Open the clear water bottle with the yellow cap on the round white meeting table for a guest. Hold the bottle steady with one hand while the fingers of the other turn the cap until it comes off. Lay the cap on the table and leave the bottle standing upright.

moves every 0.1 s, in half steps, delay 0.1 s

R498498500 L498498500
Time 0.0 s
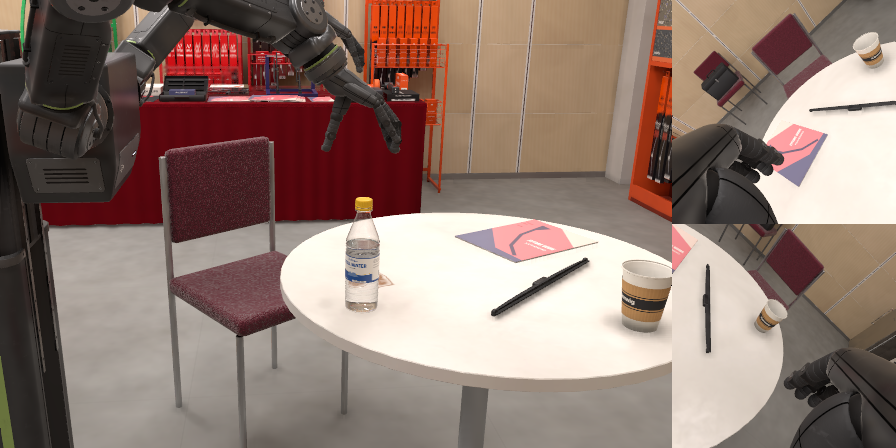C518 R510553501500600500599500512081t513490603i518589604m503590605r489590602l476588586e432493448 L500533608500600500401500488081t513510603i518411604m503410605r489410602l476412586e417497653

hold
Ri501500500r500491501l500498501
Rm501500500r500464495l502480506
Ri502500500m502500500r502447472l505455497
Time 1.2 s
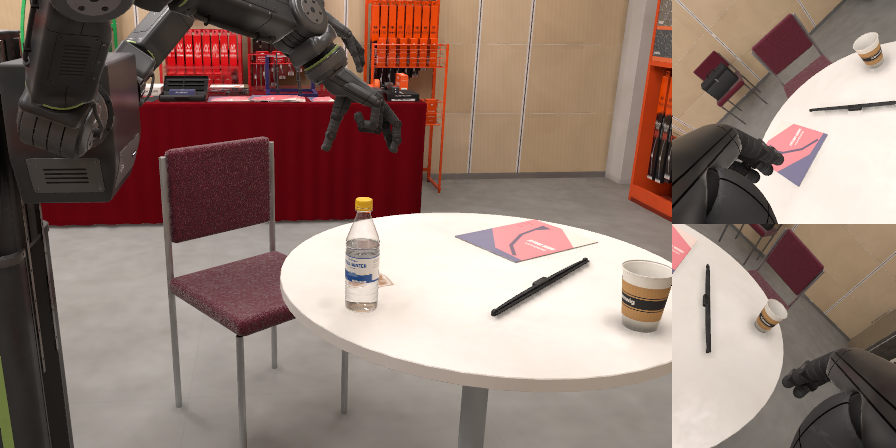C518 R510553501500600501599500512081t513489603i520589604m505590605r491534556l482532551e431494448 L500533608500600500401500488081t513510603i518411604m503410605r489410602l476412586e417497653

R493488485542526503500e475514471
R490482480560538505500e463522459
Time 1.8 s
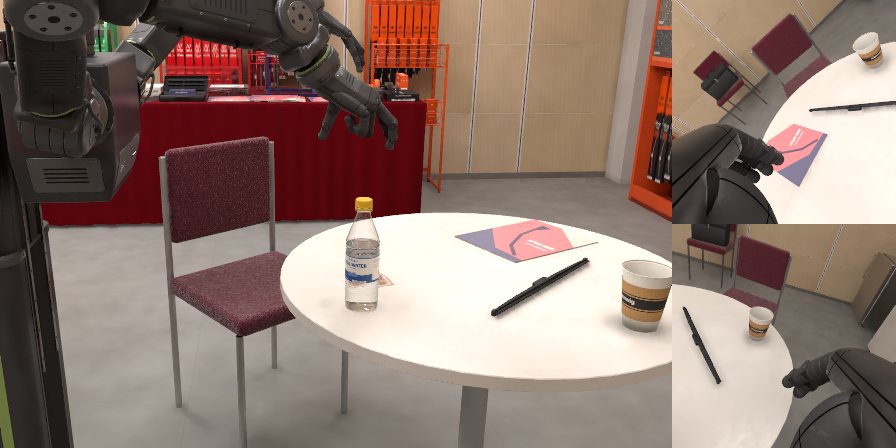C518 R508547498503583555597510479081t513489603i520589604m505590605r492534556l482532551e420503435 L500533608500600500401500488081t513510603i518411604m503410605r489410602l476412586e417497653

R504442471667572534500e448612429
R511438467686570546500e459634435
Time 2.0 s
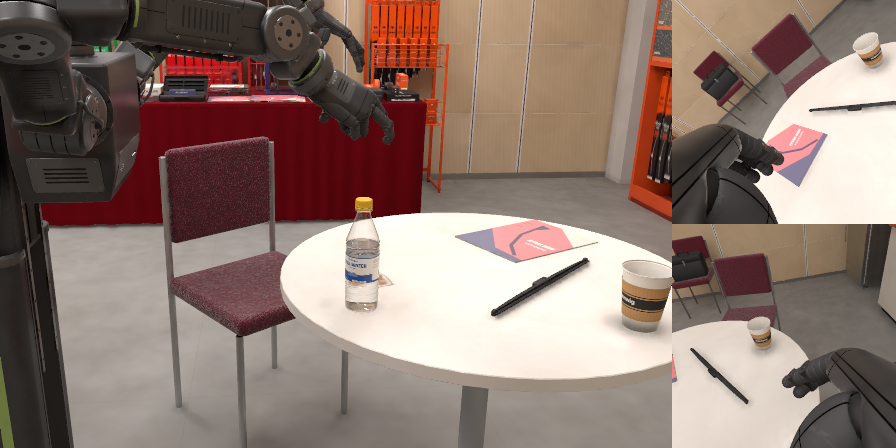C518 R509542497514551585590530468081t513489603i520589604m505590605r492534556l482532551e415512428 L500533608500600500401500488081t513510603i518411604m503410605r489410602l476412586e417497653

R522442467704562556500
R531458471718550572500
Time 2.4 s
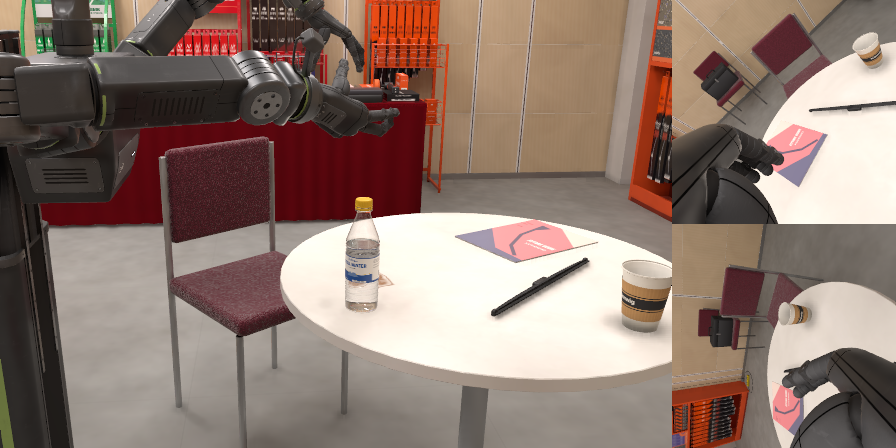C518 R514529491547453575560579512081t513489603i520589604m505590605r492534556l482532551e414538421 L500533608500600500401500488081t513510603i518411604m503410605r489410602l476412586e417497653

R558540559721500614500e597654534
R558558606705484624500e620618556 L497500503
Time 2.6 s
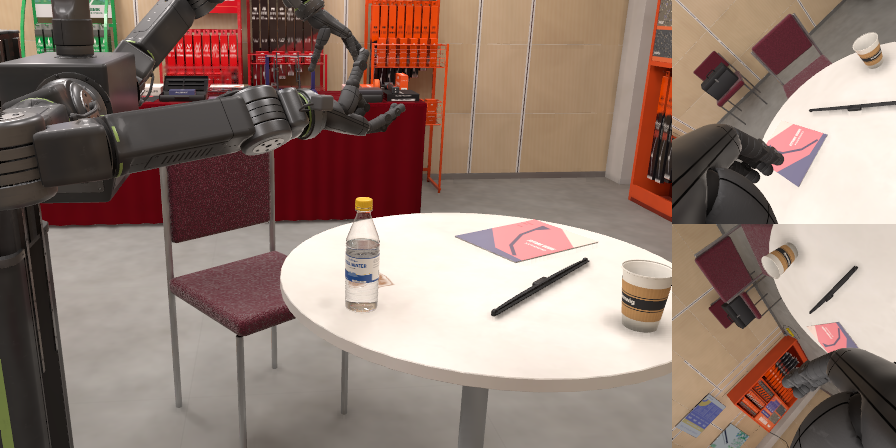C518 R519530490567433531539568562081t513489603i520589604m505590605r492534556l482532551e421553423 L500533608500600500401500488081t513510603i518411604m503410605r489410602l476412586e417497653

R550566647683474628500e631572568 L497500503
R536568668655470630500e630526572
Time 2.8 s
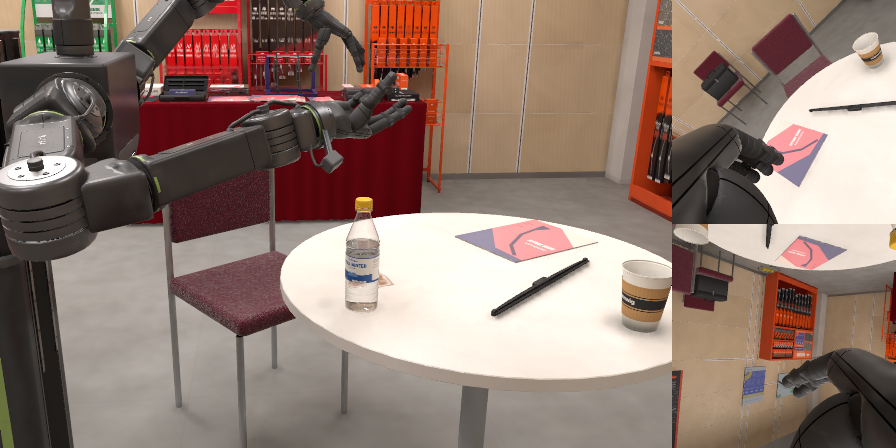C518 R526536498589453500515529595081t513489603i520589604m505590605r492534556l482532551e432561429 L500533608500600500401500488081t513510603i518411604m503410605r489410602l476412586e417496653

R519564676630472632500e624488574
R500560672606478631500e614456572
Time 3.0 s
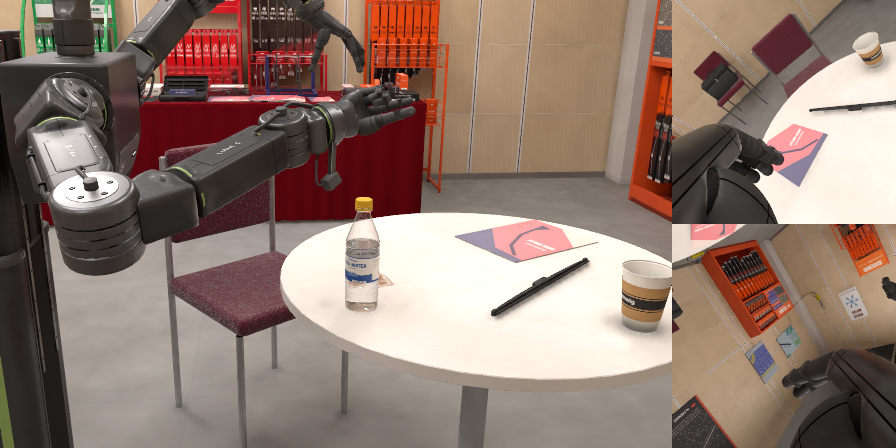C518 R529543513600492496503487599081t513489603i520589604m505590605r492534556l482532551e443561435 L500534608500600500401500488081t513510603i518411604m503410605r489410602l476412586e417496653

R482558663585486629500e604430574
R464556647566498627500e592408574
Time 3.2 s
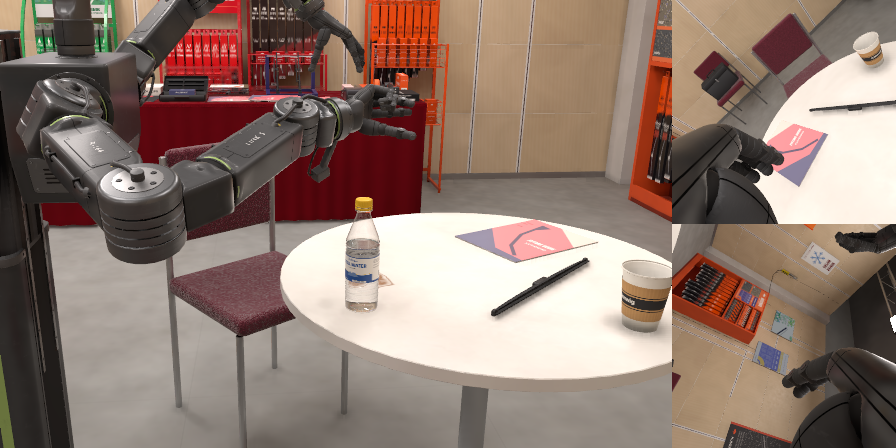C518 R529550528595530507507459591081t513489603i520589604m505590605r492534556l482532551e452557442 L500533608500600500401500488081t513510603i518411604m503410605r489410602l476412586e417496653

R455552624550510620500e577394572
R449548595535524613500e560382571 Le504496499
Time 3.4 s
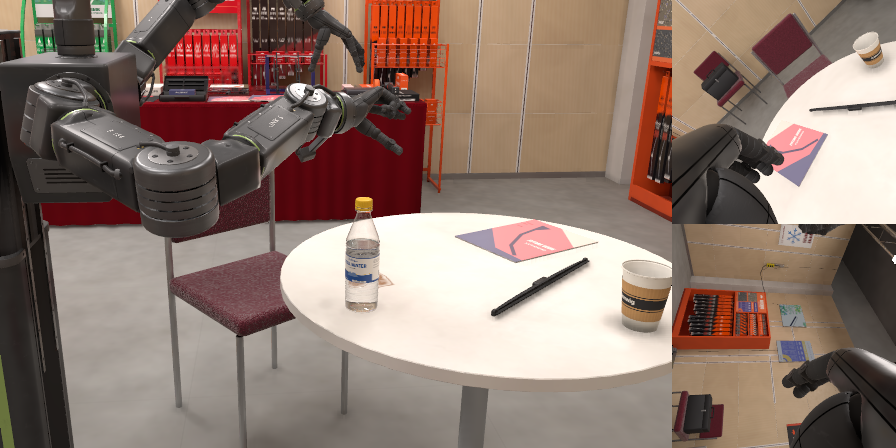C518 R526556541577561516524448582081t513489603i520589604m505590605r492534556l482532551e459549448 L500534608500600500401500488081t513510603i518411604m503410605r489410602l476412586e417496653

R451542566522538602500e543374568
R454536534511550590500e526372566
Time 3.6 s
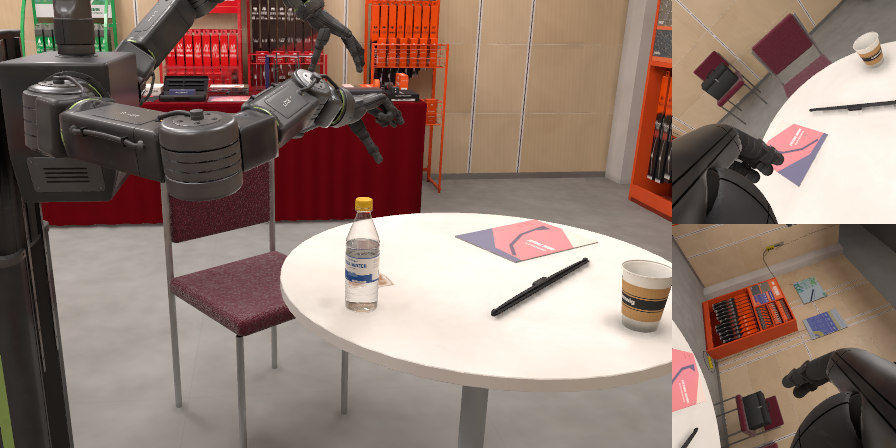C518 R521561549554582518546453575081t513489603i520589604m505590605r492534556l482532551e463538454 L500533608500600500401500488081t513510603i518411604m503410605r489410602l476412586e417496653

R463528508504558577500e511374563
R472516485499566564500e498380558
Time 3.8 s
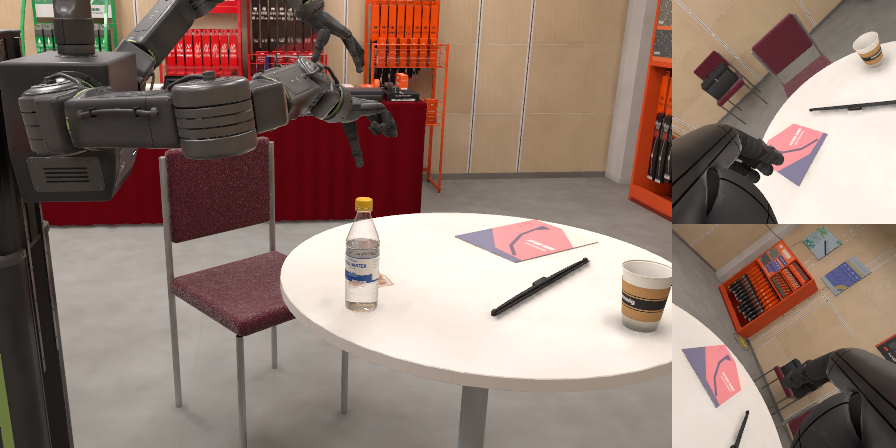C518 R516565552534593514568466565081t513489603i520589604m505590605r492534556l482532551e465527459 L500534608500600500401500488081t513510603i518411604m503410605r489410602l476412586e417496653

R479506470496568550500e489390554
R485496458494570538500e481400547
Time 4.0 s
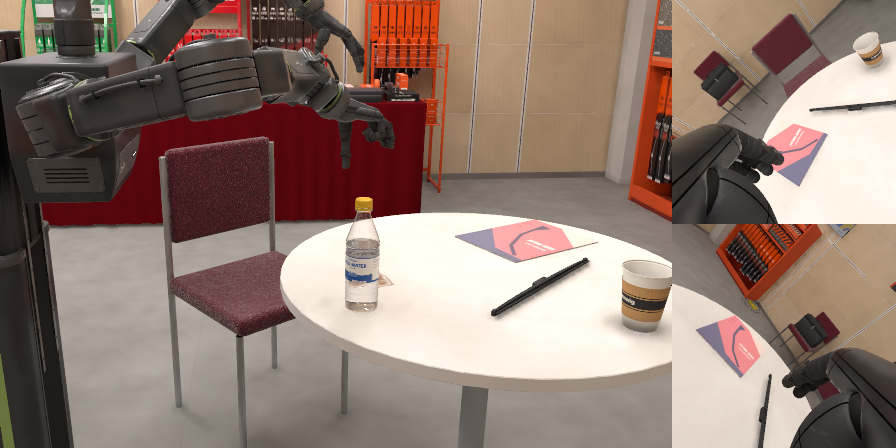C518 R514567551518598509584480551081t513489603i520589604m505590605r492534556l482532551e464518463 L500533608500600500401500488081t513510603i518411604m503410605r489410602l476412586e417496653

R490490453494566528500e476412542
R492486453494560520500e475426536
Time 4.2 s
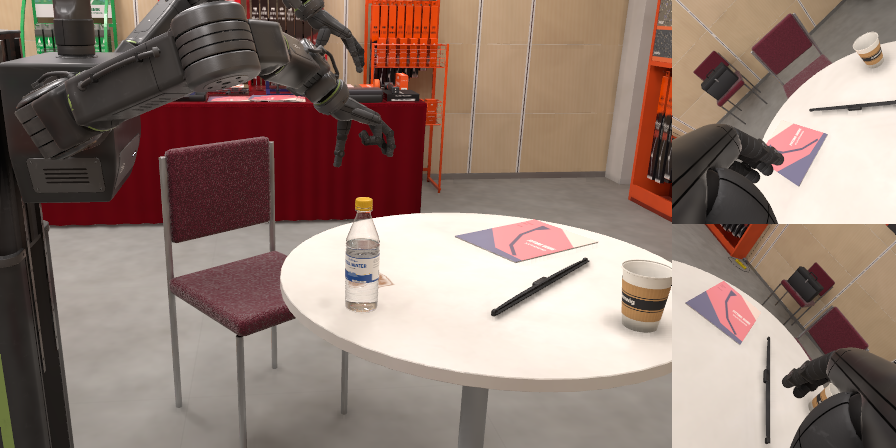C518 R512567547508600504594491532081t513489603i520589604m505590605r492534556l482532551e462510467 L500533608500600500401500488081t513510603i518411604m503410605r489410602l476412586e417496653

R495484458495550513500e478442529
R497484466496540509500e481456525
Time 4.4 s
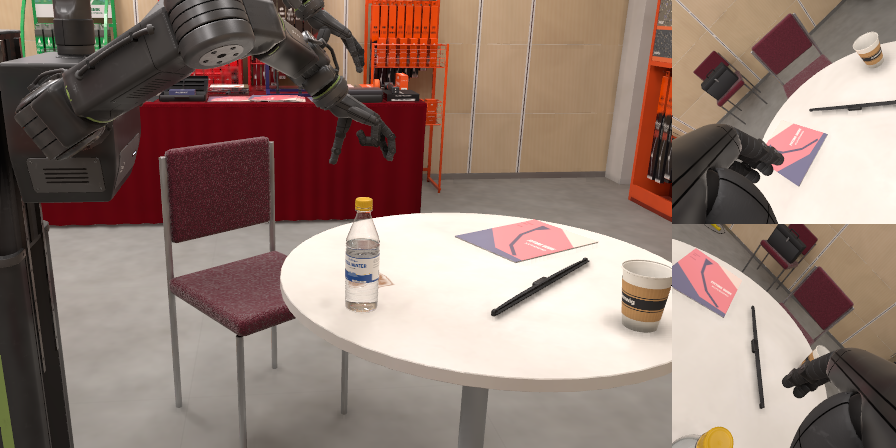C518 R512566543503600502599497515081t513489603i520589604m505590605r492534556l482532551e459504469 L500534608500600500401500488081t513510603i518411604m503410605r489410602l476412586e417496653

R499488476497528505500e487470517
R499492484498516502500e492484512
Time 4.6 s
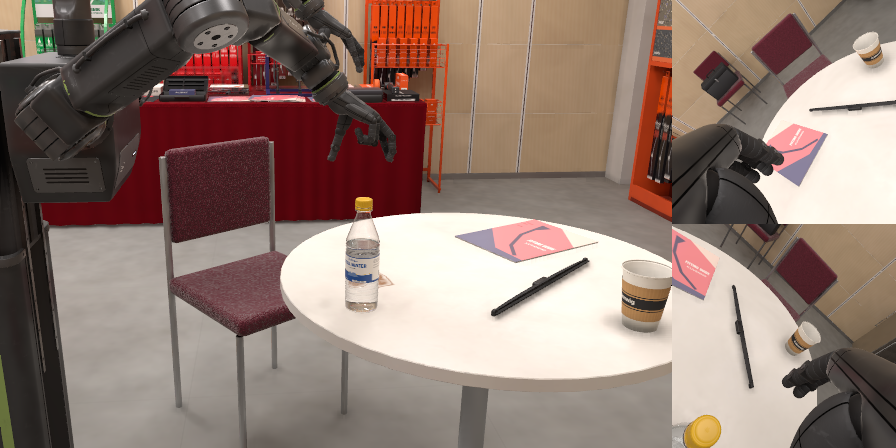C518 R512564540501600500600499504081t513489603i520589604m505590605r492534556l482532551e458501471 L500534608500600500401500488081t513510603i518411604m503410605r489410602l476412586e417496653

hold
hold
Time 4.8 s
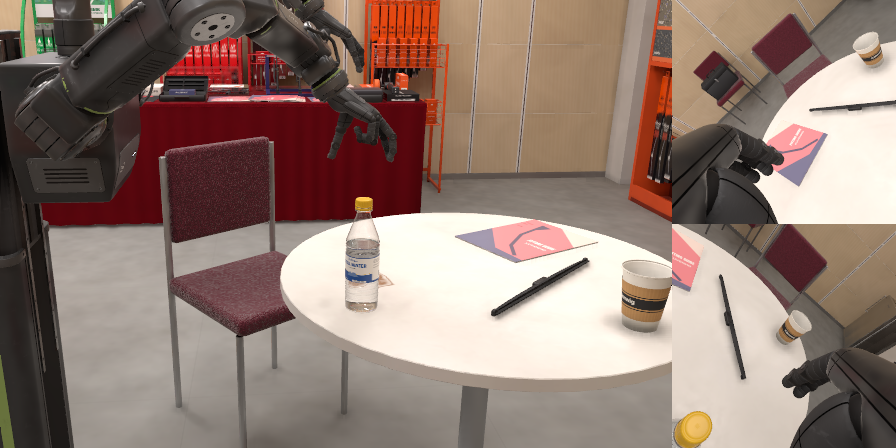C518 R512564538500600500600500499081t513489603i520589604m505590605r492534556l482532551e457500471 L500534608500600500401500488081t513510603i518411604m503410605r489410602l476412586e417497653

hold
R498498500500500500500
hold
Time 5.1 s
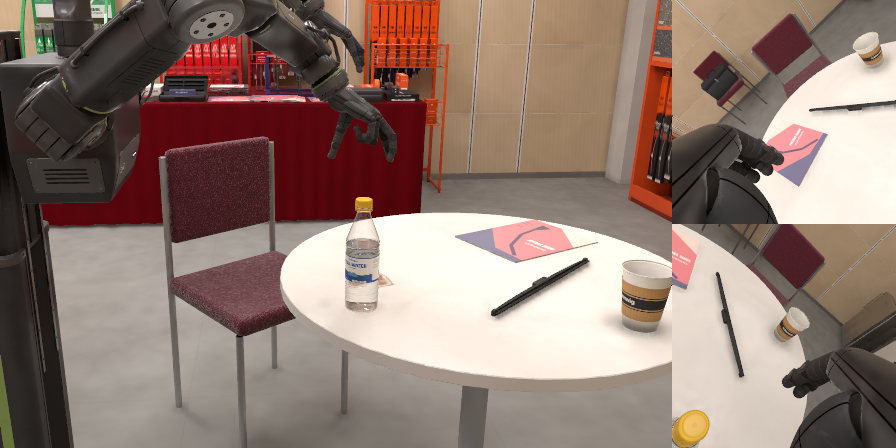C518 R512564538500600500600500499081t513489603i520589604m505590605r492534556l482532551e457500471 L500533608500600500401500488081t513510603i518411604m503410605r489410602l476412586e417497653

L498500500
L498502509496498499500
L498510527489496498500e486510519
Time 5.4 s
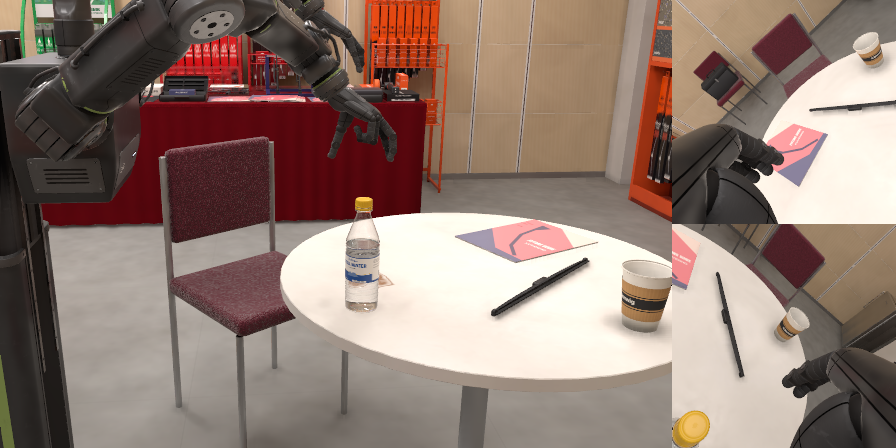C518 R512564538500600500600500499081t513489603i520589604m505590605r492534556l482532551e457500471 L500534608500600499401500487081t513510603i518411604m503410605r489410602l476412586e417497653

L496520550477494499500e469520535
L493532573467490497500e453532549
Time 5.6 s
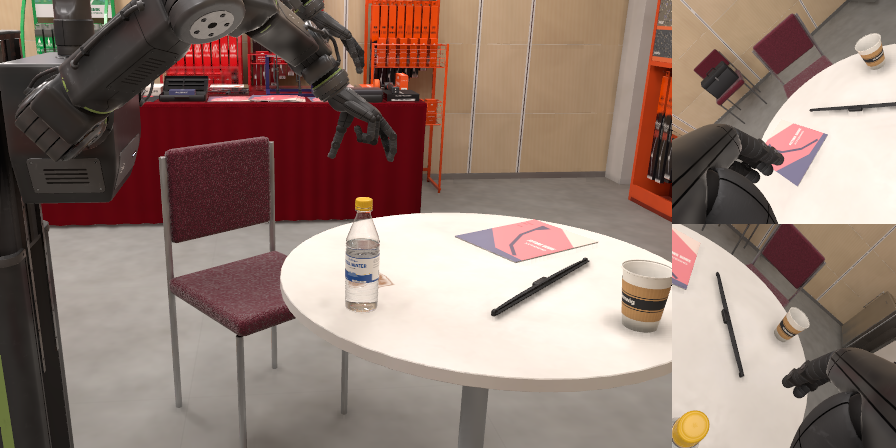C518 R512564538500600500600500499081t513489603i520589604m505590605r492534556l482532551e457500471 L500535612500600494401500486081t513510603i518411604m503410605r489410602l476412586e415498656

L489546590454486496500e438548562
L485560599441482492500e423568572
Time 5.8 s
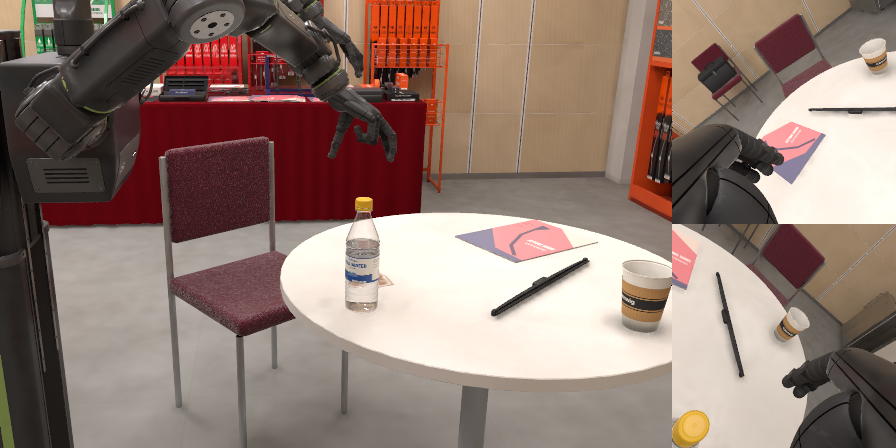C518 R512564538500600500600500499081t513489603i520589604m505590605r492534556l482532551e457500471 L499539619502598482402499482081t513510603i518411604m503410605r489410602l476412586e409502661

L481574600428480487500e414588574
L479588594414476482500e409614573
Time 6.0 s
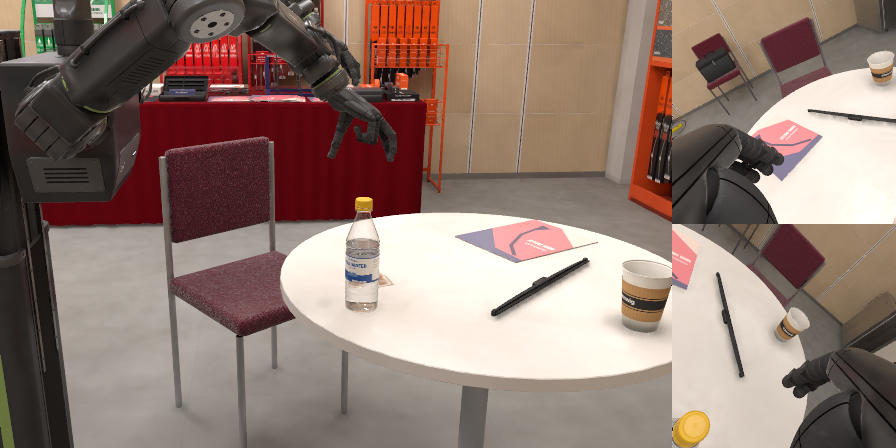C518 R512564539500600500600500499081t513489603i520589604m505590605r492534556l482532551e457500471 L498545627507593463403498477081t513510603i518411604m503410605r489410602l476412586e402509667

L478602578403472478500e410640566
L479614556394466474500e417660553
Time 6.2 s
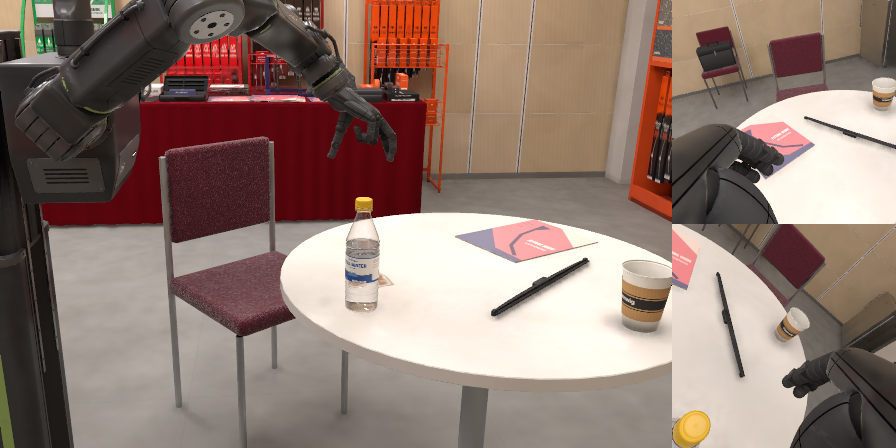C518 R512564539500600500600500499081t513489603i520589604m505590605r492534556l482532551e457500471 L496552634517578440405497470081t513510603i518411604m503410605r489410602l476412586e394520673

L484622530392462472500e429684532
L491630504398462475500e452694512
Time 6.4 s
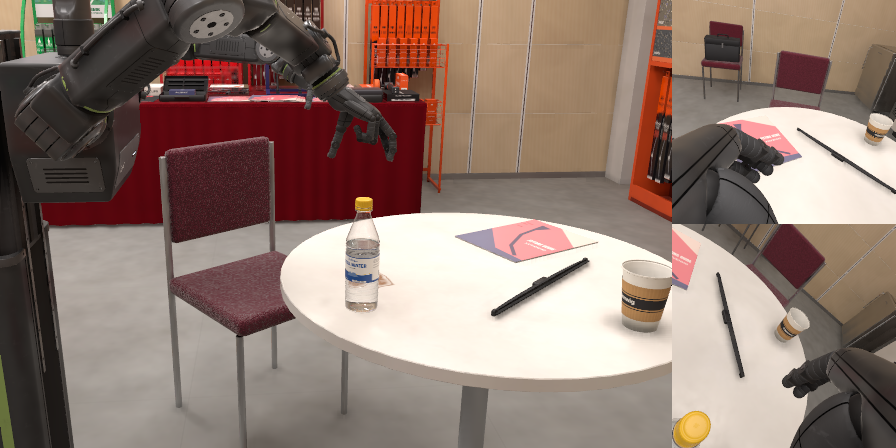C518 R512564539500600500600500499081t513489603i520589604m505590605r492534556l482532551e457500471 L495562637530553421408495461081t513510603i518411604m503410605r489410602l476412586e387535677

R497500497 L502638481415470477500e473702489
L513646456441480482500e499698467
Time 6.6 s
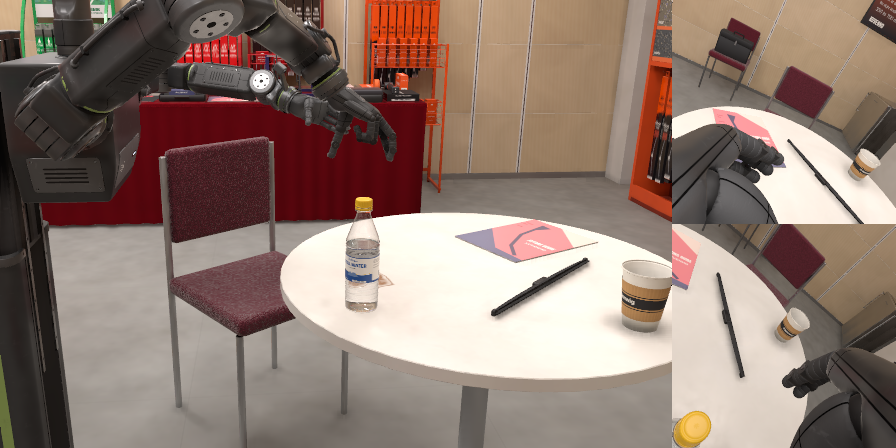C518 R512564539500600500600500499081t513489603i520589604m505590605r492534556l482532551e457500471 L496573637542527413412490455081t513510603i518411604m503410605r489410602l476412586e383553677

L526646421462494484500e526690447
L533636378476504485500e550674430
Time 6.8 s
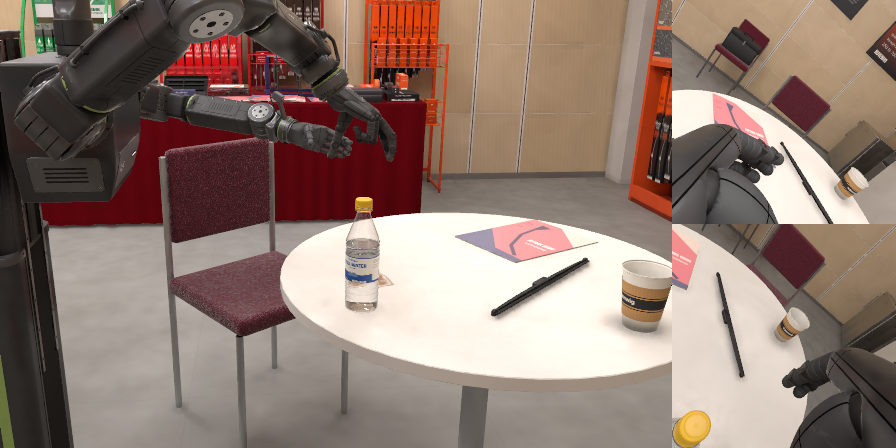C518 R512564539500600500600500499081t513489603i520589604m505590605r492534556l482532551e457500471 L498585632546513412413488453081t513510603i518411604m503410605r489410602l476412586e384570673

L537616341484512485500e567650420
L536590314491518486500
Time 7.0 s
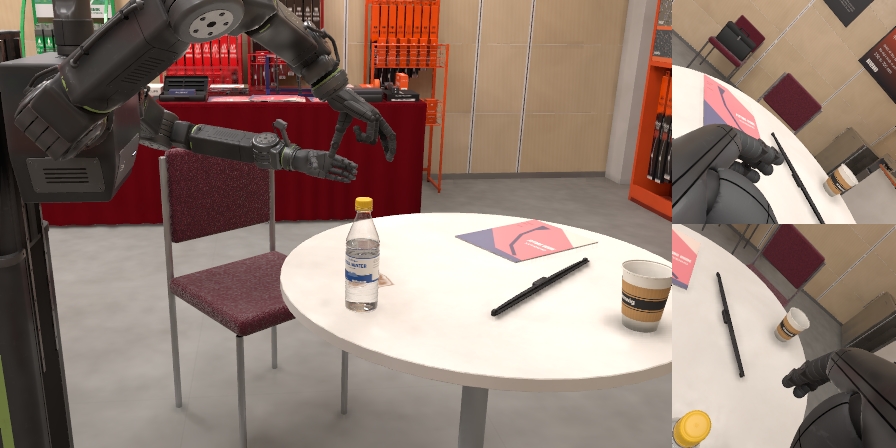C518 R512564539500600500600500499081t513489603i520589604m505590605r492534556l482532551e457500471 L501596619544505410411490456081t513510603i518411604m503410605r489410602l476412586e390584666

L530562305497522486500
L521538311499522486500
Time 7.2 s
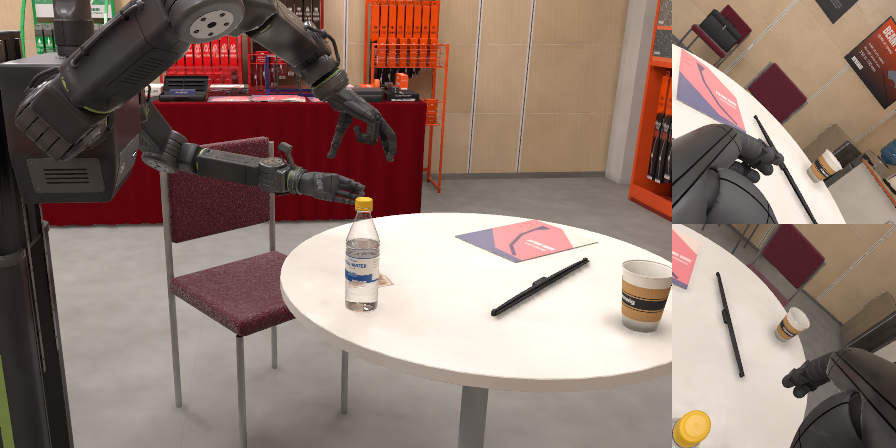C518 R512564539500600500600500499081t513489603i520589604m505590605r492534556l482532551e457500471 L505602602538501408408492462081t513510603i518411604m503410605r489410602l476412586e397594659

L511520334501520487500e569548432
L504510366502518489500
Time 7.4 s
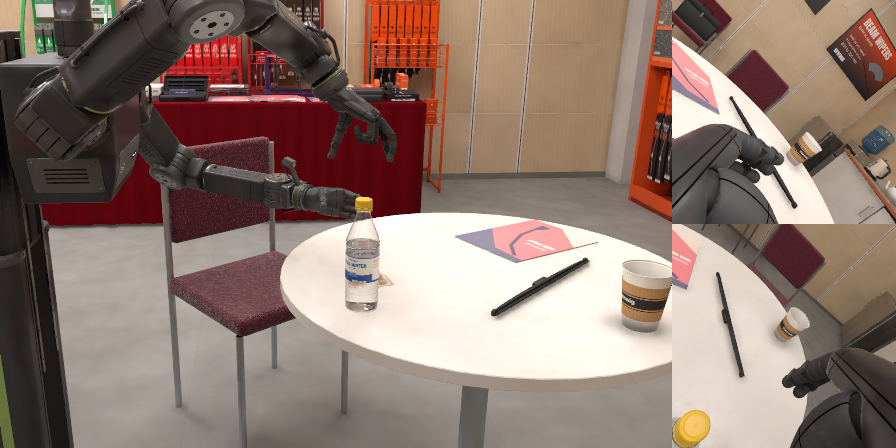C518 R512564538500600500600500499081t513489603i520589604m505590605r492534556l482532551e457500471 L506604587532499405405496468081t513510603i518411604m503410605r489410602l476412586e402600652

L501502408505514493500
L497500449503508495500
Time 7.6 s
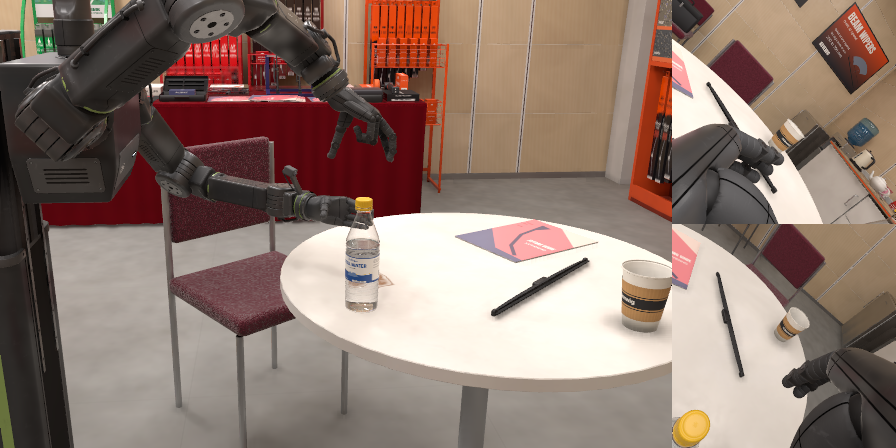C518 R512564538500600500600500499081t513489603i520589604m505590605r492534556l482532551e457500471 L506605577528499404404499472081t513510603i518411604m503410605r489410602l476412586e407601648

hold
L497500497
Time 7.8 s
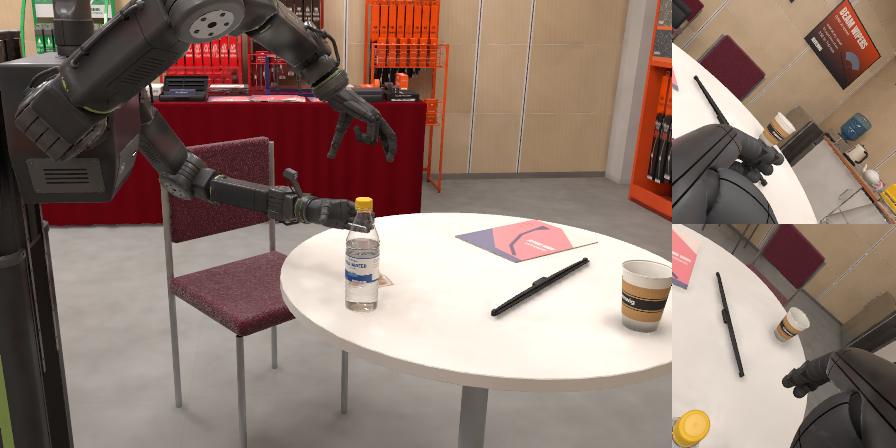C518 R512564538500600500600500499081t513489603i520589604m505590605r492534556l482532551e457500471 L506605575527500404404500473081t513510603i518411604m503410605r489410602l476412586e408602647

hold
hold
hold
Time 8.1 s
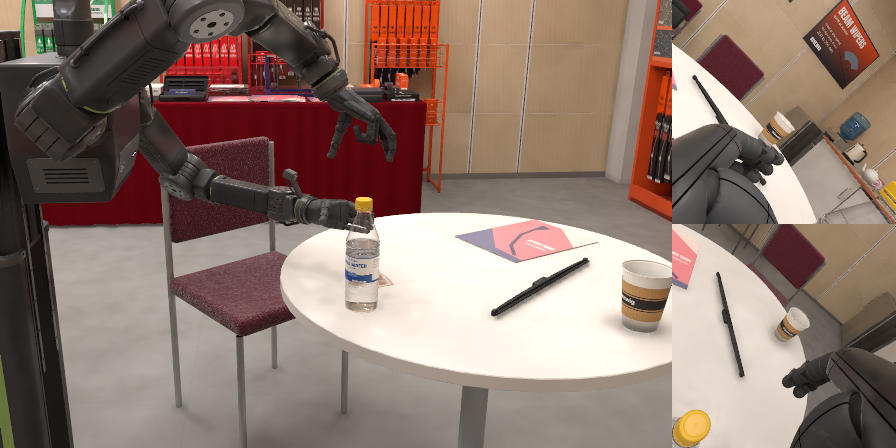C518 R512564538500600500600500499081t513489603i520589604m505590605r492534556l482532551e457500471 L506605575527500404404500473081t513510603i518411604m503410605r489410602l476412586e408602647

hold
L496498501
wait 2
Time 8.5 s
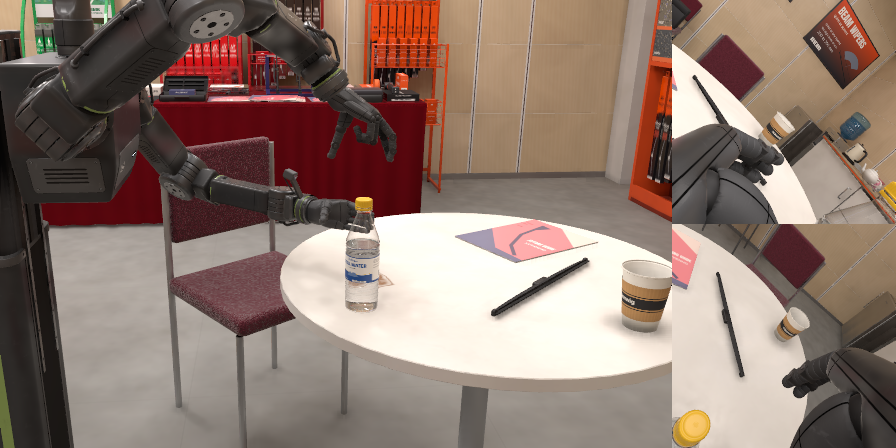C518 R512564538500600500600500499081t513489603i520589604m505590605r492534556l482532551e457500471 L506605575527500404404500473081t513510603i518411604m503410605r489410602l476412586e408602647

L498498498
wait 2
R499502504t500505501i500492501m500494500 L503512487
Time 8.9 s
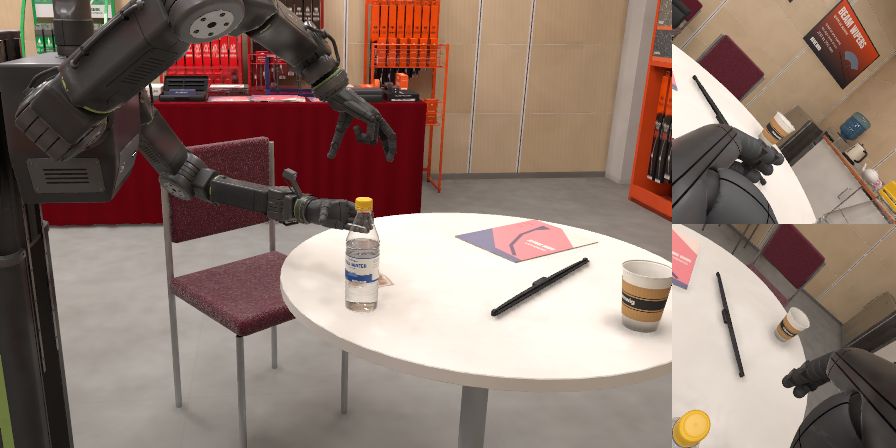C518 R512564538500600500600500499081t513489603i520589604m505590605r492534556l482532551e457500471 L506605575527500404404500473081t513510603i518411604m503410605r489410602l476412586e408602647

R500506510500502500500t500511501i500486501m500489500 L508526472
R504512518t500511501i500487500m500488500 L513538448
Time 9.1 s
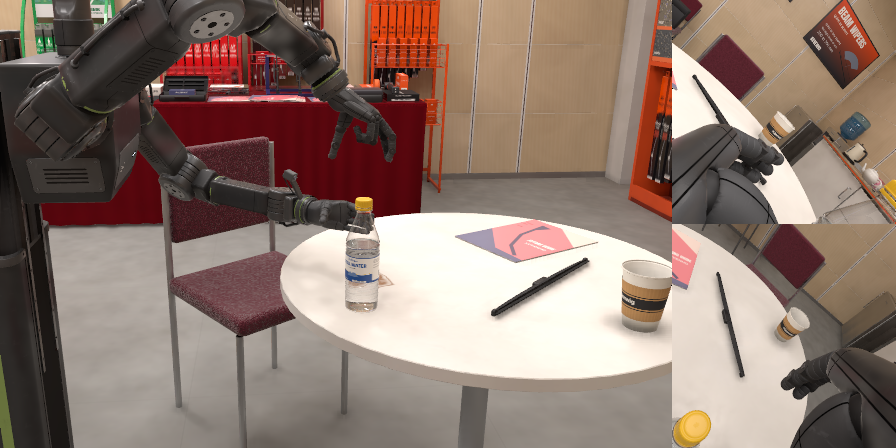C518 R512564539500600500600500498074t513495604i520580606m505584605r492534556l482532551e458500472 L507606573527500404404500473081t513510603i518411604m503410605r489410602l476412586e408603645

R505516522500504500500t500512500i500489500m500488500 L518540433
R505520523t500512500i500495500m500488500 L521534418
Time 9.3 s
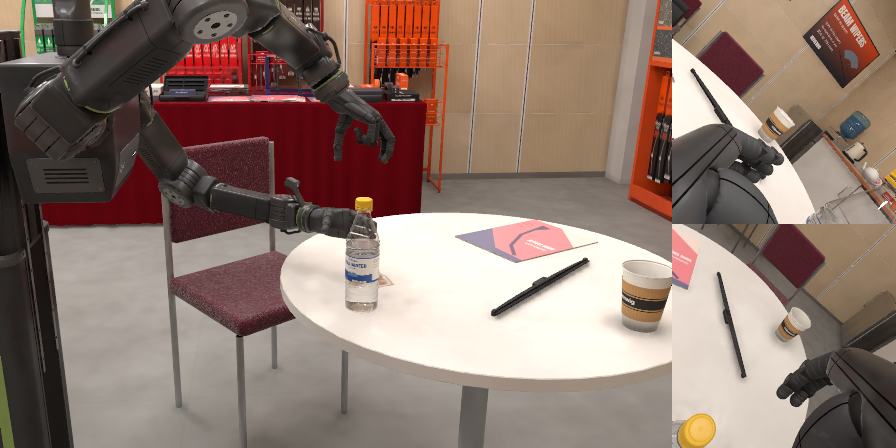C518 R512566541499600500600501498060t513502605i520573605m505576605r492534556l482532551e459501474 L508610568526500404404500474081t513510603i518411604m503410605r489410602l476412586e410606639

R503520522t500505500i500495500m500495500 L522524413
R503522522500502498500t500505500i500496500m500495500 L518512421
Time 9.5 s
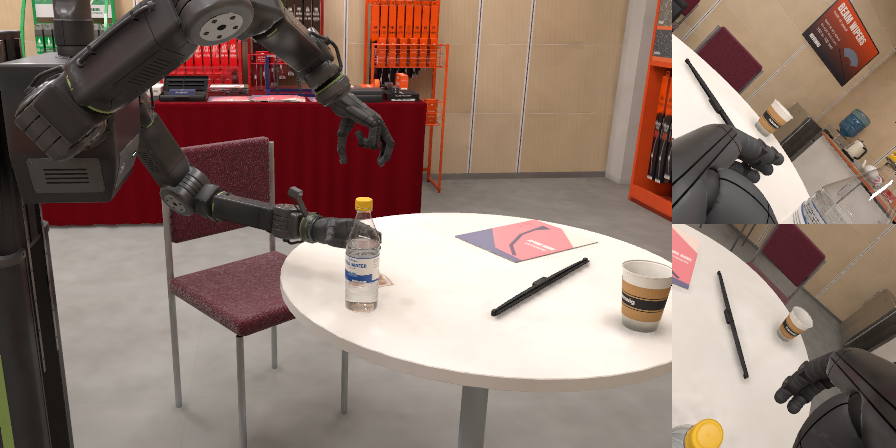C518 R513568543499600500600501497049t513508605i520570605m505570605r492534556l482532551e460501477 L511613560526500404404500474081t513510603i518411604m503410605r489410602l476412586e412609633

R502524520500504498500t500504500i500498500m500498500l501501499 L514506434
R502524520t501514499i500494500m500493499r500500498l501501498 L510502451
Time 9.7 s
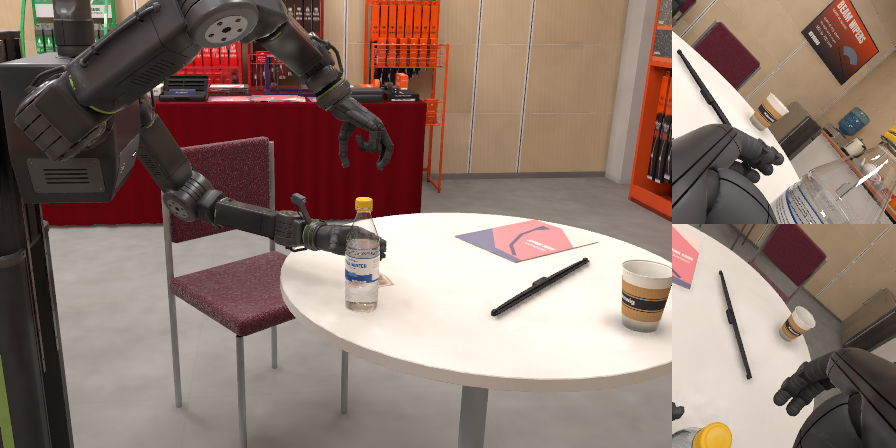C518 R513570545500600500600500496045t513510605i520568605m505568605r492534556l482533550e461502479 L512613554526500404404500474081t513510603i518411604m503410605r489410602l476412586e415610629

R502526518502504500500t500501500i500499500m500499500r500501500l501500500 L509500463t500498501i500502501m500503500r500503500l500502501
R501528514r500500501l500500501 L505498474t500492501i500508501m500508500r500508500l500506503
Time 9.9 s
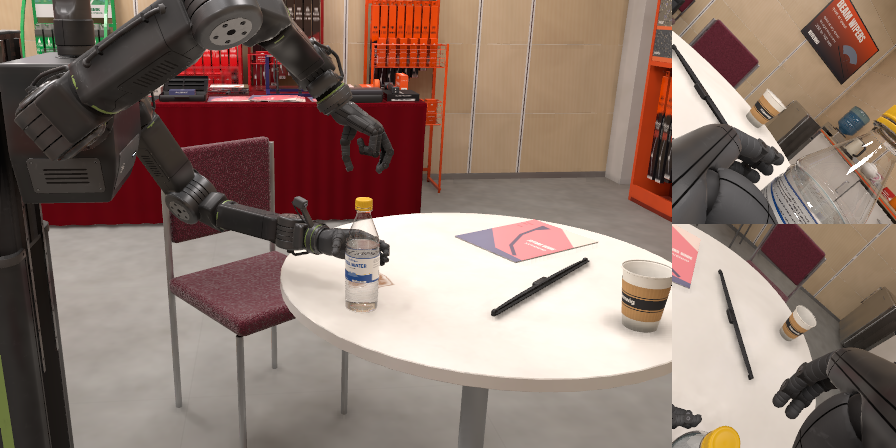C518 R514572547500600500600500495035t513517604i520565605m505565605r492534555l482533549e463503481 L513614550526500404404500474081t513510603i518411604m503411605r489411602l476413586e417610626

R501528512500502500500i500502500r500500501l500500501 L503498483t500489501i500512501m500512500r500512500l500508504
R500530510500502500500 L500498490t500488500i500512500m500512500r500512500
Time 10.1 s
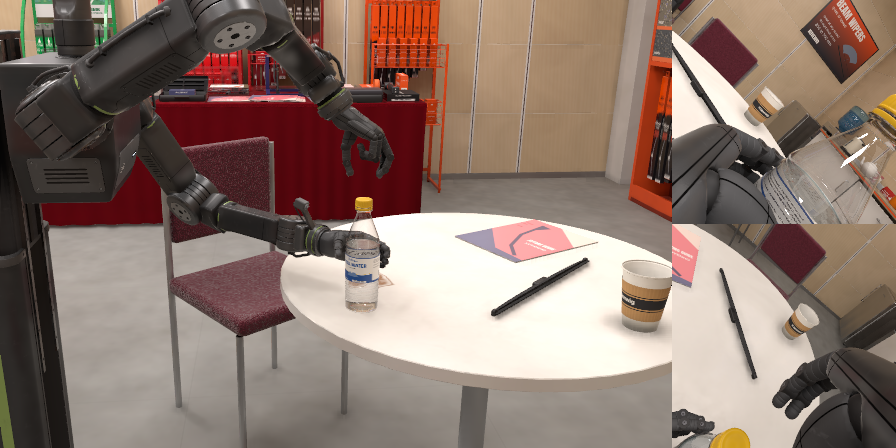C518 R514574548500600500600500494042t513512605i520566605m505567605r492534556l482533550e464504482 L514614549527500404404500473071t513503605i518420606m503418605r490418602l476418589e418610625

R500530510500504500500 Lt500489500i500511500m500512500r500512500l501506503
R499528506 Lt500488500i500511500m500512500r500512500l501510502
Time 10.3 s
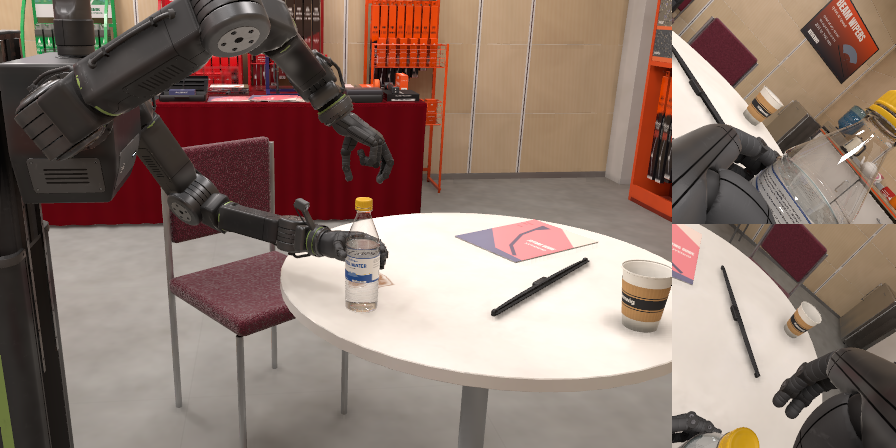C518 R514577549500600500600500493043t513512605i520567605m505567605r492534556l482533550e465506484 L514614548527500404404500473059t513497604i518426605m503425605r490425602l477421590e418610625

R499524504e507508515 Li500504500m500501500r500501500l500506501
R498520502500502500500 Lt501476498i500507500m500501499r500502500
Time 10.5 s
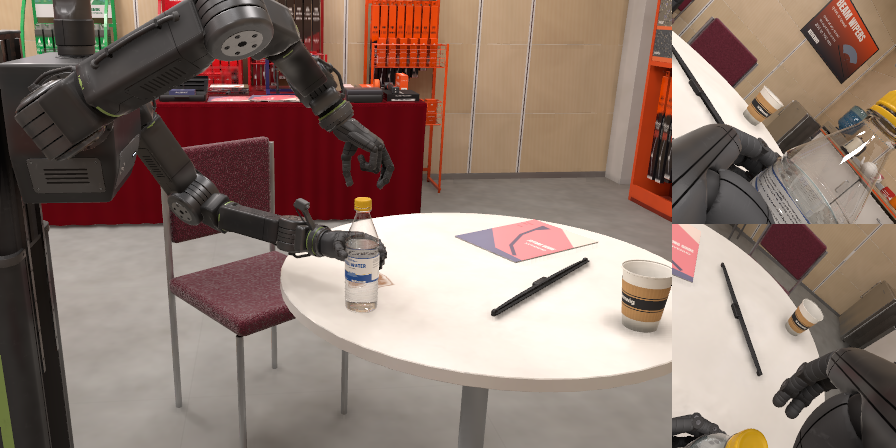C518 R514580549500600500600500492043t513511605i520567605m505567605r492534556l482533550e465506485 L514614548527500404404500473058t513498604i518428606m503428606r489428602l477428592e418610625

R498516500 Lt502465495i500512499m500503499r500502500l499497499
R498512500 Lm500505499
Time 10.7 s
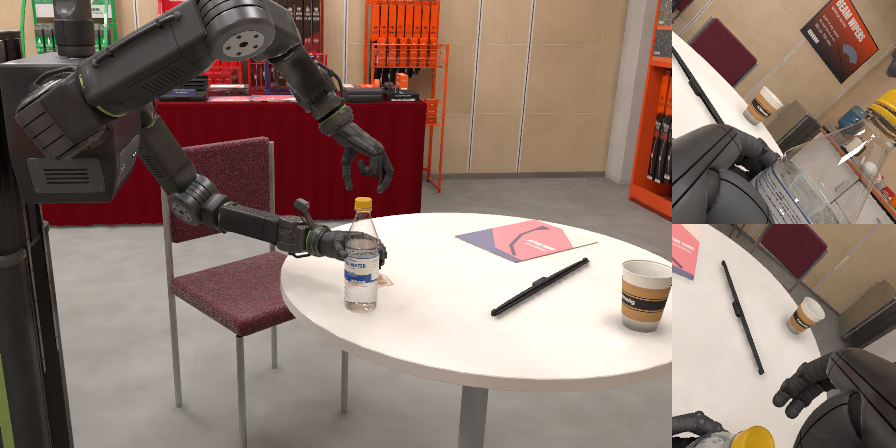C518 R514581549500600500600500492043t513511605i520567605m505567605r492534556l482533550e466507486 L514614548527500404404500473056t513496605i518427605m503426605r489426602l477426592e418610625

Lt501467494i499516498m500509499l500499500
R498504500 Li499517498l500501500
